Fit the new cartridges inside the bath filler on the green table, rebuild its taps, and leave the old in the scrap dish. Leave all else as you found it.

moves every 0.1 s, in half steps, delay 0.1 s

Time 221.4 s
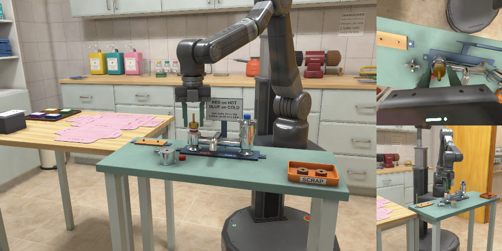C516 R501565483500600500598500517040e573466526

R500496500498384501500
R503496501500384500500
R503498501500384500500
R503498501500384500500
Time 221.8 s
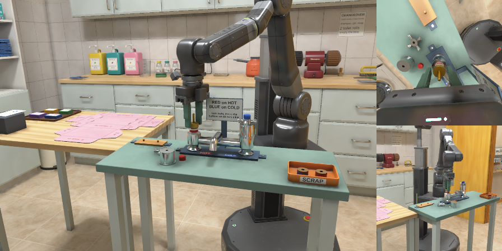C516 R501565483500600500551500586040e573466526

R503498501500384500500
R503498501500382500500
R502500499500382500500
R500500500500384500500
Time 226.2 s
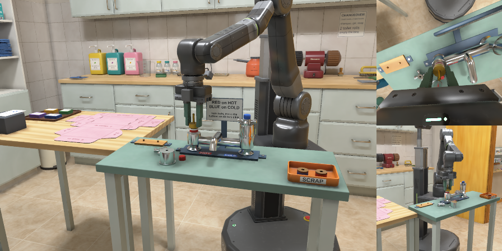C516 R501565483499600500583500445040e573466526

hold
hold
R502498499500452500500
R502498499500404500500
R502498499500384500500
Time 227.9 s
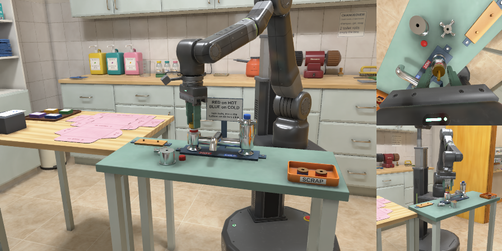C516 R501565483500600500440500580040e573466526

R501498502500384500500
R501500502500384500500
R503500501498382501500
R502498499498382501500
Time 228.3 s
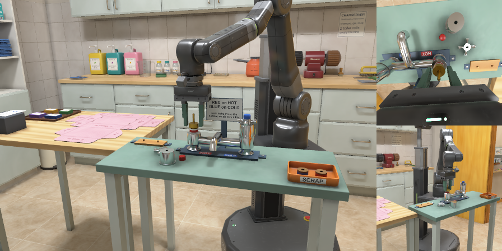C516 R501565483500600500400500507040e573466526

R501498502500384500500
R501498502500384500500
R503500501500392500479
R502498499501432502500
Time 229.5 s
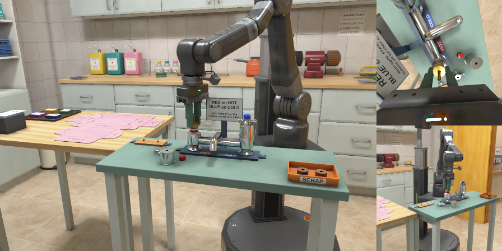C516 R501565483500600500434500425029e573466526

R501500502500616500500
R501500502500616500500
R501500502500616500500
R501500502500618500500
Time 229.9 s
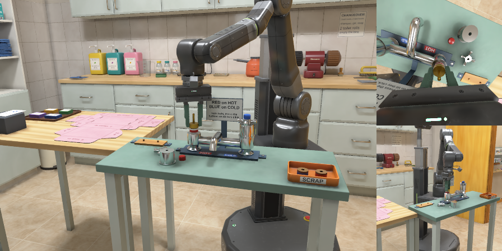C516 R501565483500600500400500499029e573466526

R501500502500618500500
R501500502500616500500
R501500502500616500500
R501500502500616500500
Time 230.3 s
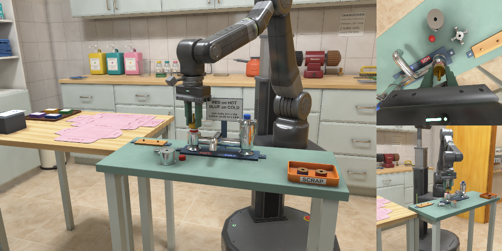C516 R501565483500600500442500581029e573466526

R501500502500618500500
R501500502500618500500
R501500502500616500500
R501500502500616500500
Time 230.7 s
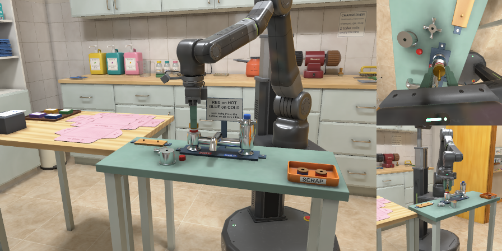C516 R501565483500600500524500597029e573466526

R501500502500616500500
R501500502500616500500
R501500502500618500500
R501500502500618500500
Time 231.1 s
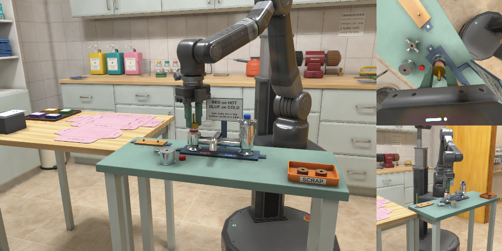C516 R501565483500600500589500546029e573466526

R501500502500616500500
R501500502500616500500
R501500502500608500511
R501500502500570500500
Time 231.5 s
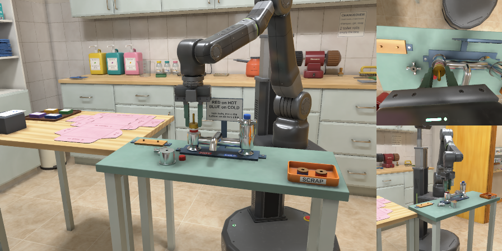C516 R501565483500600500593500463029e573466526

hold
hold
hold
R503498501500500500500
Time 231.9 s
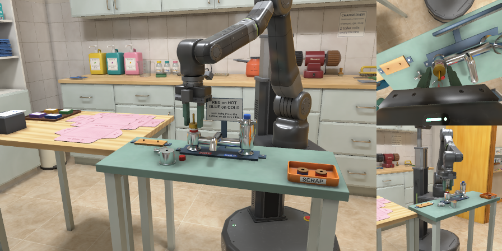C516 R501565483500600500583500445040e573466526

hold
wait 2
R503500501500452500500
R503500501500404500500
R503498501500384500500
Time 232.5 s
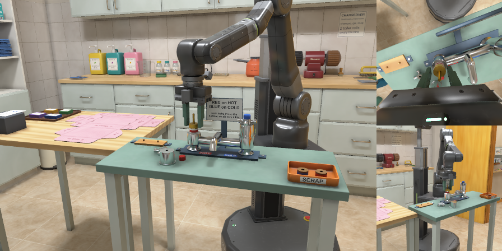C516 R501565483500600500594500465040e573466526

R501498502500384500500
R501498502500384500500
R502498499500384500500
R502498499500384500500
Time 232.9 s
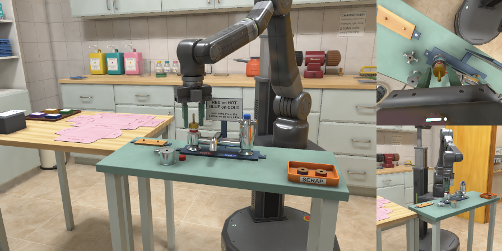C516 R501565483500600500592500538040e573466526

R503498501500384500500
R501498502500384500500
R503498501500384500500
R503500501500382500500
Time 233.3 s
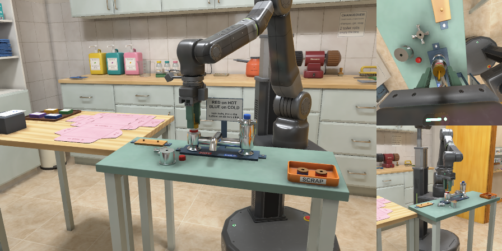C516 R501565483500600500522500598040e573466526

R503500501500382500500
R501498502500384500500
R500498500500384500500
R502498499500384500500
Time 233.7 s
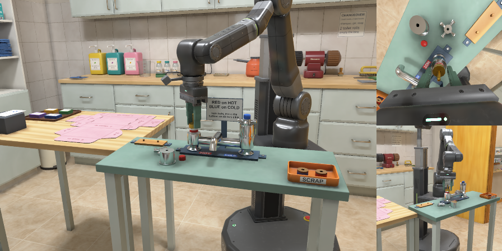C516 R501565483500600500449500586040e573466526

R503500501500384500500
R503500501500384500500
R501498502500384500500
R502498499500382500500
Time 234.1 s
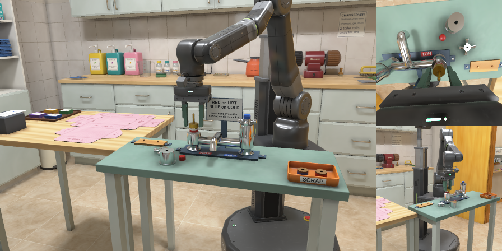C516 R501565483500600500400500507040e573466526

R503498501500382500500
R503500501500384500500
R501498502498392501479
R500498500498432501500
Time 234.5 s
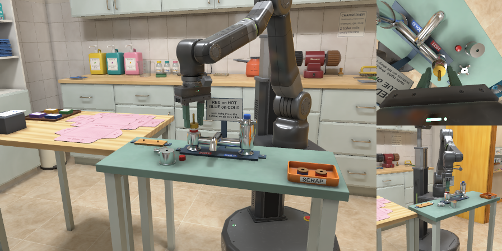C516 R501565483500600501429501430040e573466526

R503498501500474500500
R503500501
hold
hold
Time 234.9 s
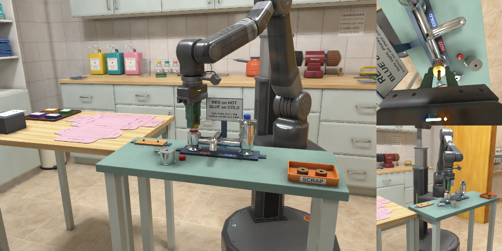C516 R501565483500600500445500416029e573466526

R503500501500508500500
R503500501500548500500
R503500501500592500500
R503500501500612500500
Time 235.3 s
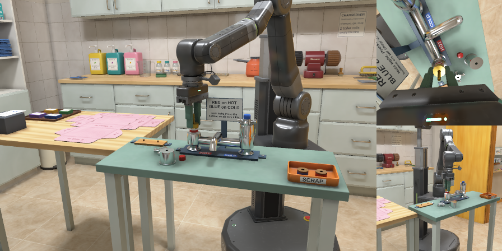C516 R501565483500600500427500432029e573466526

R503500501500616500500
R503500501500616500500
R501500502500616500500
R501500502500616500500
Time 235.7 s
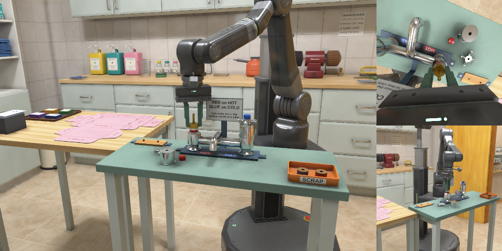C516 R501565483500600500400500499029e573466526

R500500500500618500500
R500500500502618499500
R500500500500616500500
R501500502500616500500
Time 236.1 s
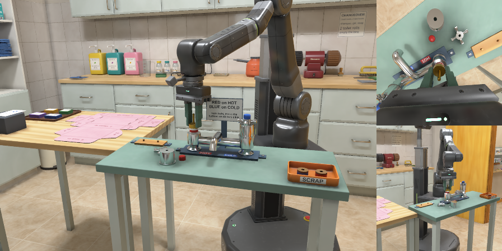C516 R501565483500600500434500575029e573466526

R501500502500616500500
R501500502500616500500
R501500502500616500500
R501500502500618500500
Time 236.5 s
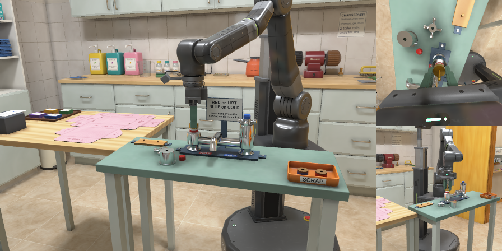C516 R501565483500600500523500597029e573466526

R501500502500618500500
R501500502500616500500
R501500502502616499500
R501500504502616499500
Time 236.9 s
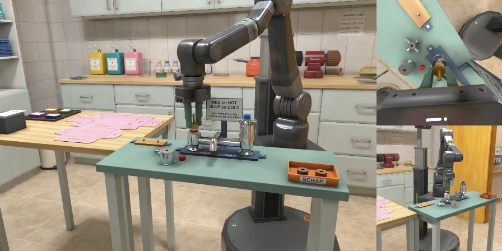C516 R501565483500600500589501546029e573466526

R501500504500618500500
R501502504500618500500
R501500504500608500511
R501500504500568500500
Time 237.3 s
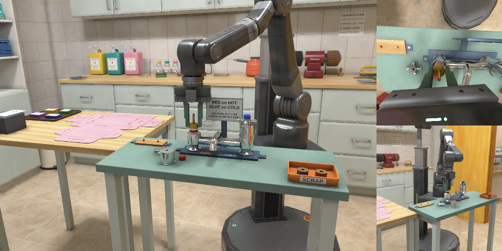C516 R501565483500600500593500463029e573466526

R501500504500526500500
hold
hold
hold
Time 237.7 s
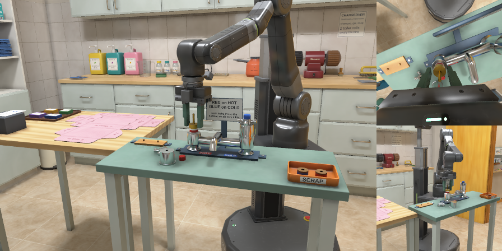C516 R501565483500600500583500445040e573466526

R502498499500500500500
hold
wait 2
R503500501500452500500
R503500501500406500500
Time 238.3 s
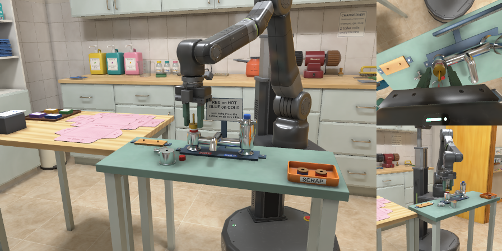C516 R501565483500600500585500448040e573466526

R501498502500388500500
R501498502500386500500
R503498501500384500500
R503498501500384500500
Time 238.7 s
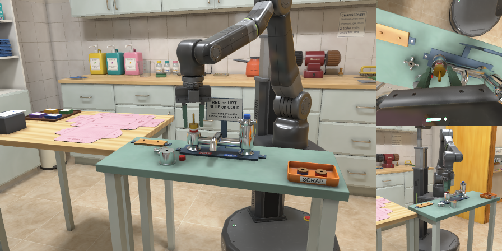C516 R501565483500600500596500527040e573466526

R503498501500386500500
R500498500500386500500
R502498499500384500500
R503498501500384500500
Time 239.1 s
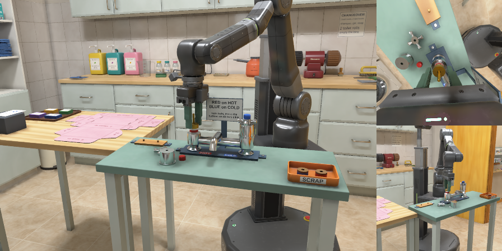C516 R501565483500600500544500590040e573466526

R503500501500386500500
R501500502500386500500
R501498502500384500500
R503498501500384500500
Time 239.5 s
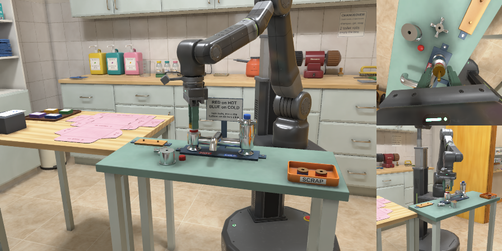C516 R501565483500600500472500596040e573466526

R503498501500386500500
R502500499500386500500
R500498500500384500500
R503498501500384500500
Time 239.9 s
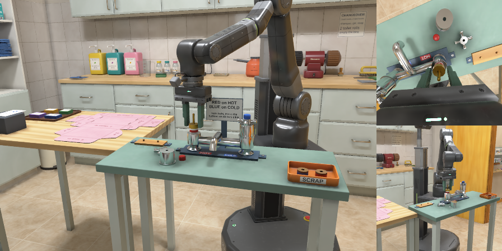C516 R501565483500600500405500533040e573466526

R503498501500386500500
R503500501500386500500
R500500500500384500500
R501498502500384500500
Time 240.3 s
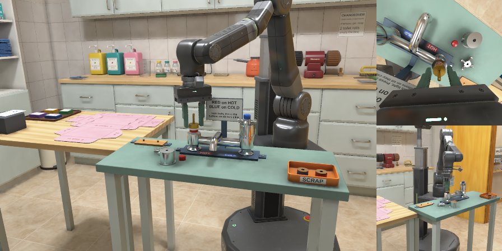C516 R501565483501600500408501460040e573466526

R503498501498386501500
R503498501498386501500
R501498502500386500500
R500496500500392500479
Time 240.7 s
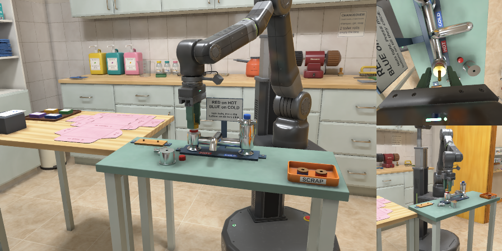C516 R501565483500600500469500405040e573466526

R502498499500432500500
R503500501498474501500
hold
hold
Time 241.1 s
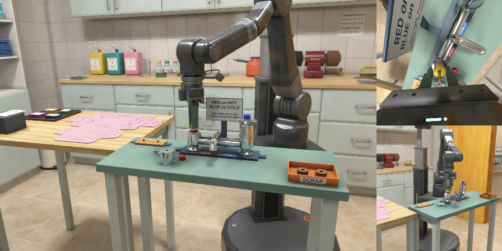C516 R501565483500600500520500402029e573466526

hold
hold
R501500502500550500500
R501500502500600500500
R501500502500622500500
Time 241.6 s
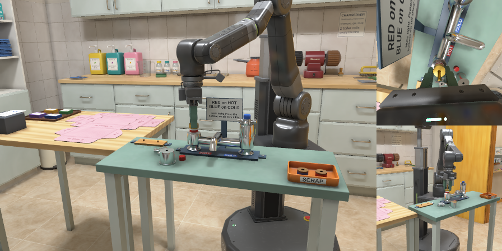C516 R501565483500600500485500401029e573466526

R503500501500622500500
R503500501500622500500
R503500501502622499500
R501500502502622499500
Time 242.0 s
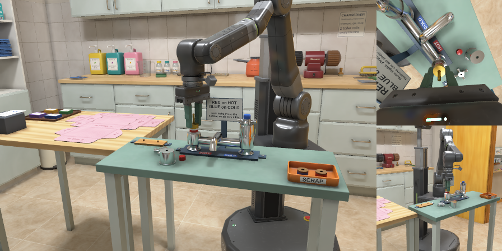C516 R501565483500600500413500450029e573466526

R501500502500620500500
R501500502500620500500
R501500502500622500500
R501500502500622500500
